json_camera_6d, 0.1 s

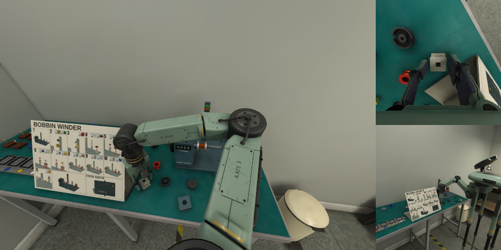R -193 239 547, 0 81 58, -76 38 -53, 48. Base. Camera 552, 0 -81 -58
{"arm": {"position": [-0.193, 0.239, 0.547], "rotation": [0.649, 0.442, -0.620, -0.761, 0.377, -0.528], "gripper": 0.048}, "base": [0.000, 0.000, 0.000]}

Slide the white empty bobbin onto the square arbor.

{"arm": {"position": [-0.194, 0.239, 0.547], "rotation": [0.649, 0.443, -0.619, -0.761, 0.376, -0.528], "gripper": 0.031}, "base": [0.000, 0.000, 0.000]}
